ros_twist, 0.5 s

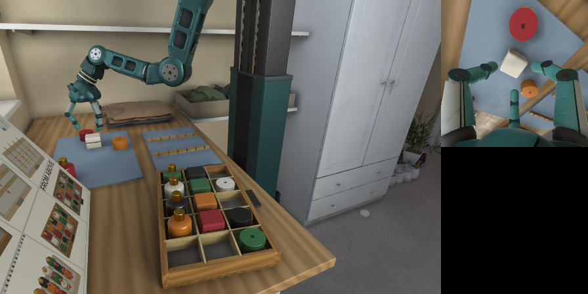R 440 -219 852, 0 0 -100, -100 -1 0, 68, tips 0 -42 152, 36 21 152, -36 21 152. Base. Camera 382 768 1179, -39 -82 -42, -91 42 3

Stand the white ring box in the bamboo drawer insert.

twist: {linear: {x: 0.000, y: -0.001, z: -0.070}, angular: {x: 0.00, y: 0.01, z: 0.00}}
gripper: {position: 0.068}
thumb: {thumb_x: 0.000, thumb_y: 0.000, thumb_z: 0.000}
index: {index_x: 0.000, index_y: 0.000, index_z: 0.000}
middle: {middle_x: 0.000, middle_y: 0.000, middle_z: 0.000}
cmd_vel: {linear: {x: 0.000, y: 0.000}, angular: {z: 0.000}}
